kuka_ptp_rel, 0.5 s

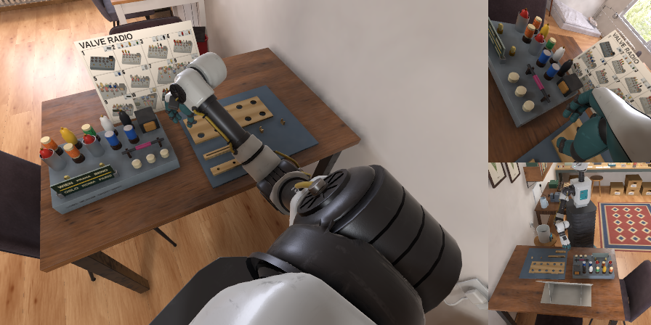R joints 24 26 102 31 -86 -3, 537 -346 181, 0 0 -100, 99 17 0, 32, tips 15 23 124, 24 70 126, 6 71 125, -10 41 64, -22 39 60. Torso joints 356. Base. Head -49 53. Camera 55 -61 698, 37 -45 -81, -75 -66 2

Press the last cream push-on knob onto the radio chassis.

PTP_REL {A1 0.08, A2 0.67, A3 0.00, A4 0.82, A5 -0.17, A6 0.19}
GRIP(32.4)
SET_ring({ring_x 0.0, ring_y -1.0, ring_z 0.9})
